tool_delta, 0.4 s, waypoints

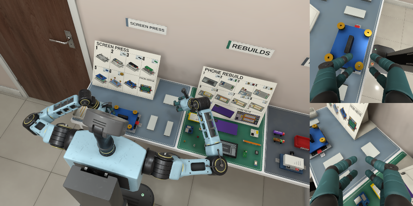R 181 1244 810, -40 77 51, 79 0 62, 17, tips 19 -17 131, 19 17 131, -19 17 131, -19 -17 131. L -211 1298 735, 50 87 -3, -2 -3 -100, 38, tips 19 27 131, 19 -27 131, -19 -28 131, -19 27 131. Base. Camera 1399, 3 84 54, 100 -3 0

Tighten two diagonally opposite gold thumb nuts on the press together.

R535412567520452461501t500501500i500500499m500501500r500500500 L502495491527452419501t500500500i500500500m500500500r500501500 B500500500
